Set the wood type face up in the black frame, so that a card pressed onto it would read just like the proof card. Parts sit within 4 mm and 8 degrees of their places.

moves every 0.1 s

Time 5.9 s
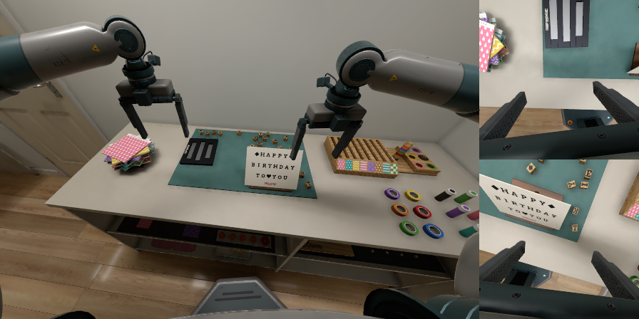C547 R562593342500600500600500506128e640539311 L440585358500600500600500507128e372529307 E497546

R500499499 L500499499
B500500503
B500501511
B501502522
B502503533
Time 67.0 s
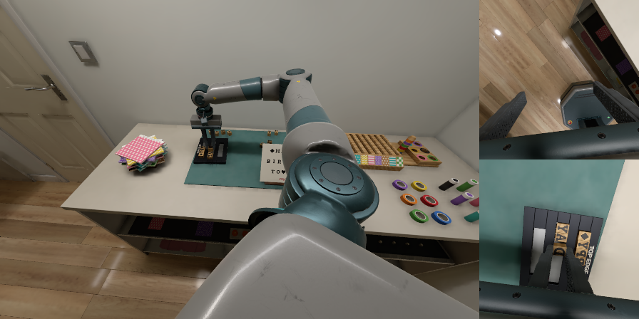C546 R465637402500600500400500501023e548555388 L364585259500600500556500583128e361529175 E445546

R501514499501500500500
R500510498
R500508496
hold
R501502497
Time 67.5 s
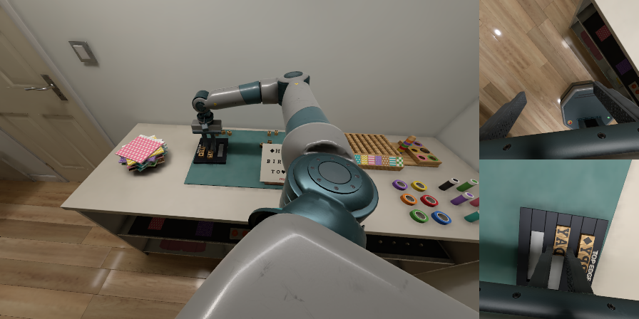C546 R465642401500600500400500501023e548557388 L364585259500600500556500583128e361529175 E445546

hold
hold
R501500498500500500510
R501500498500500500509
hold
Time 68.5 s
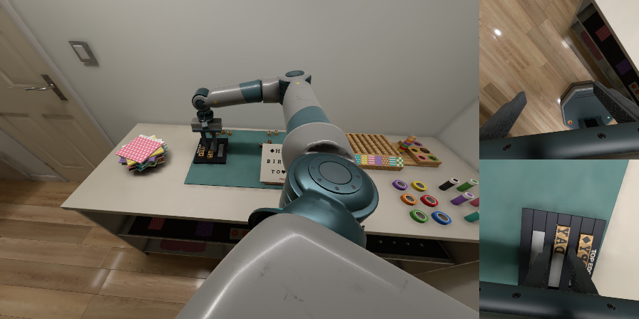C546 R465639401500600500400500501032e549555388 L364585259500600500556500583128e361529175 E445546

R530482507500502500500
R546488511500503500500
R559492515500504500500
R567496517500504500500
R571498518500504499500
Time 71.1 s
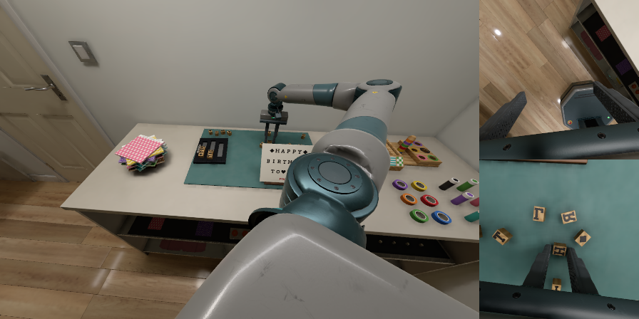C546 R543643423500600500401500516032e601554364 L363585259500600500556500583128e361529175 E445546

hold
R500499499
R500499499500500500500
R500497499500500500494
R500486499
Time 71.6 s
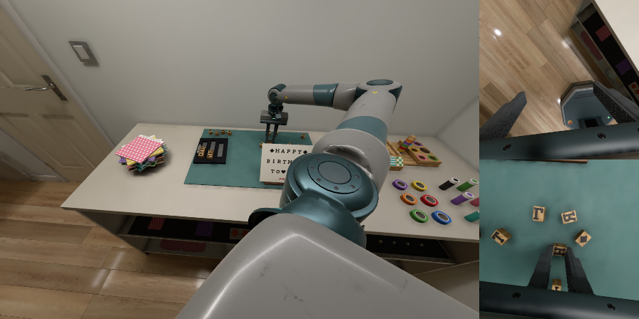C546 R543643423500600500401500516023e601554364 L363585259500600500556500583128e361529175 E445546

R499475498500500500500
R490468496
R479469494500499500500
R462478491500498500500
R448487489500497499500
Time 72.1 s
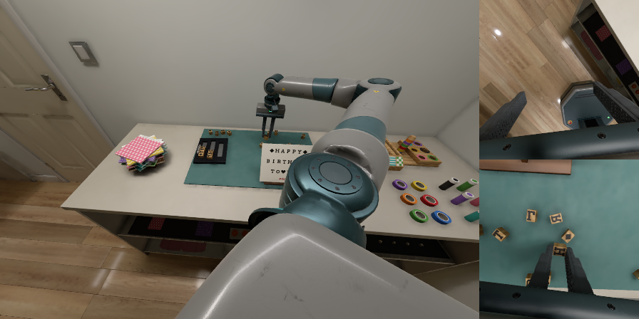C546 R535632421499600501401499515023e600554365 L363585259500600500556500583128e361529175 E445546

R437494486500496499500
R431497485500496500500
R429498484500496501500
R428498483500496501500
R429498483500496501500e448499528
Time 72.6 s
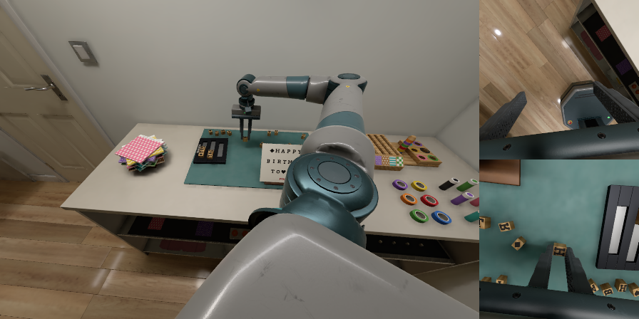C546 R506631415500600501400500509023e584554376 L363585259500600500556500583128e361529175 E445546

R428498484500495500500e444497526 Le500499501
R428498484500495500500e441496524
R429499484500496500500
R433500485500496501500
R440502486500497501500
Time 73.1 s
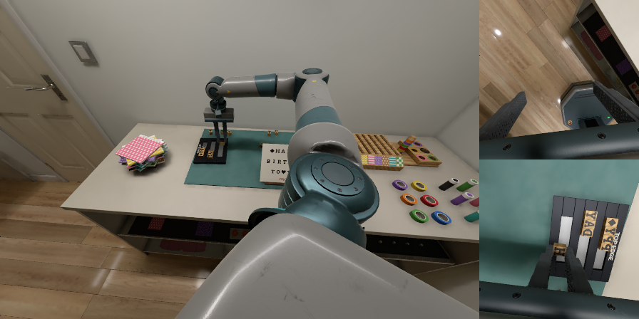C546 R476632409500600500400500503023e560553385 L364585259500600500556500583128e361529175 E445546

R453506489500497501500
R466508492
R481507495
hold
hold
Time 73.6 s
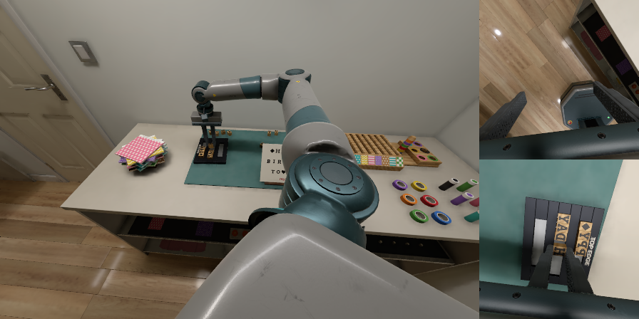C546 R465635406500600500400500501023e548555388 L364585259500600500556500583128e361529175 E445546

hold
R500507499
R500515499
R500518499
R501515498
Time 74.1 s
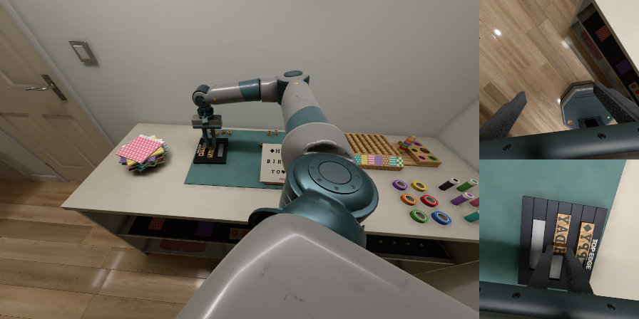C546 R465639406500600500400500501023e547556388 L364585259500600500556500583128e361529175 E445546

R501510497
R500507496
R500505496
hold
hold
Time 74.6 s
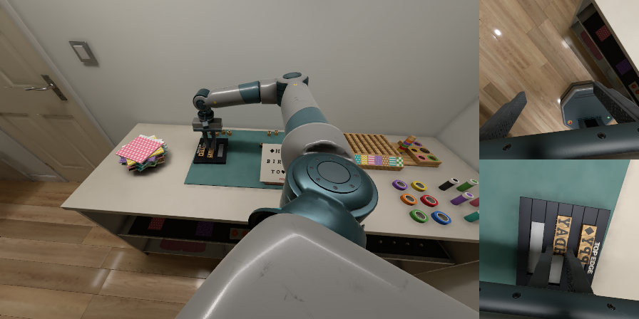C546 R465642406500600500400500501023e547557388 L364585259500600500556500583128e361529175 E445546

hold
R500500498500500500510
R500500498500500500509
hold
R501498499
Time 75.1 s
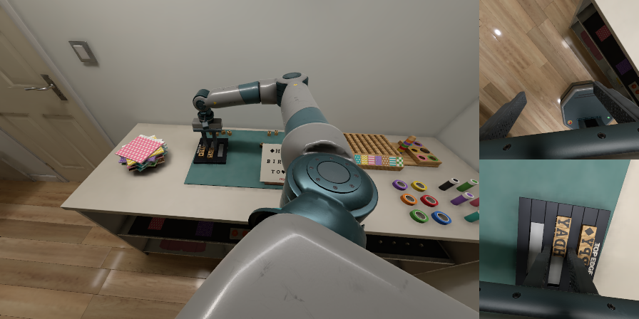C546 R465642405500600500400500501032e547557388 L364585259500600500556500583128e361529175 E445546

R501492499
R501482499
R506475499500501500500e505489500
R516476498500504500500
R533481497500508500500
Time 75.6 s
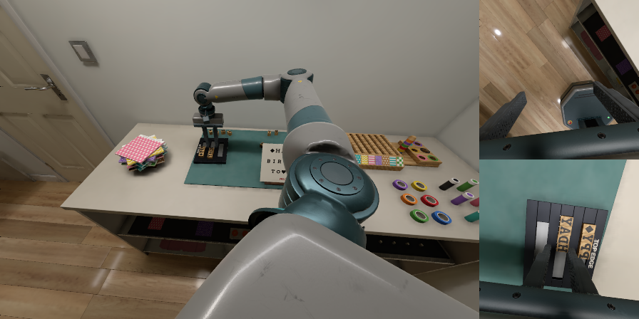C546 R468635405500600500400500503032e550554388 L364585259500600500556500583128e361529175 E445546

R551488496500512500500
R565493495500515500500
R573496495500517500500
R577498495500518500500
R579499495500519500500
